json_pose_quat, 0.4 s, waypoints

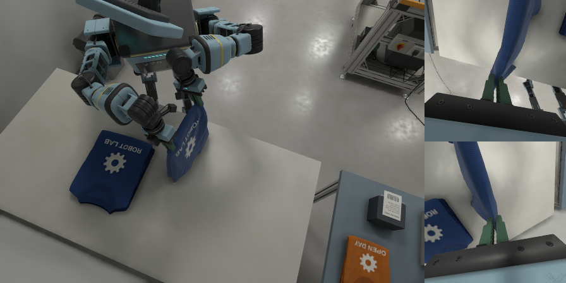R 651 -43 321, 24 24 -94, 62 71 34, 6. L 484 98 319, 22 26 -94, -61 -71 -34, 7. Base. Camera 1034 -17 1159, -40 14 -91, 25 97 4
{"right": {"position": [0.651, -0.043, 0.321], "rotation": [0.069, 0.348, 0.921, 0.158], "gripper": 0.006}, "left": {"position": [0.484, 0.098, 0.319], "rotation": [0.161, -0.924, 0.342, -0.058], "gripper": 0.007}, "base": [0.000, 0.000, 0.000]}

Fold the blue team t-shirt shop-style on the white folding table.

{"right": {"position": [0.660, -0.031, 0.295], "rotation": [0.071, 0.347, 0.921, 0.162]}, "left": {"position": [0.493, 0.110, 0.293], "rotation": [0.165, -0.924, 0.340, -0.059], "gripper": 0.006}}
